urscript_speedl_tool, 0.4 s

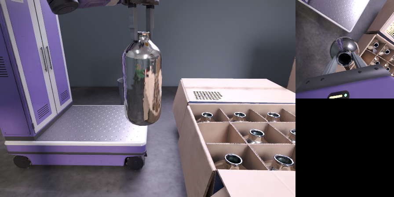R -20 26 655, -1 100 0, 74 0 67, 55. Camera 739, 0 36 93, 100 1 0

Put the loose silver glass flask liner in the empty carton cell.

speedl(in_tool([-0.168, 0.176, -0.001, -0.01, 0.00, 0.37]), a=5)
rq_move(152)
